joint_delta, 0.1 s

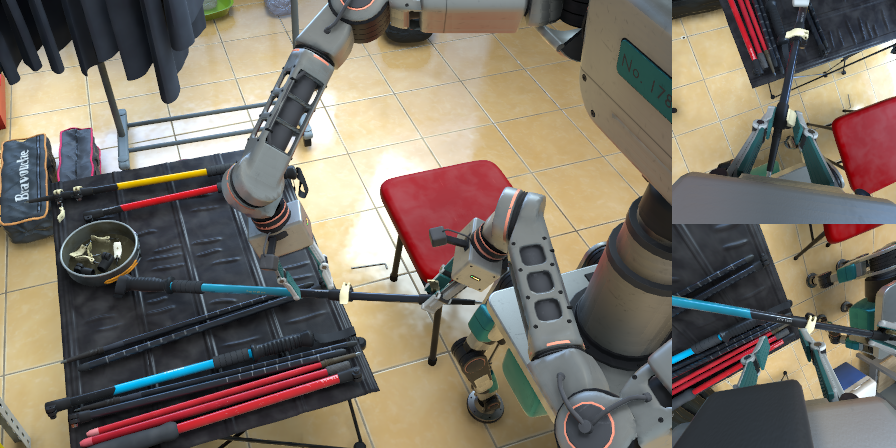R joints 96 24 -123 68 142 -78 155, 582 -211 196, -30 13 -94, -94 15 32, 53. L joints 56 4 -92 110 60 -109 106, 377 -113 202, 32 -24 -92, -51 -86 4, 30. Torso joints 203. Camera 771 527 1166, -21 -65 -73, -95 30 0

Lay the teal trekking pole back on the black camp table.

R473508542469469467307500 L500499500500500496504470
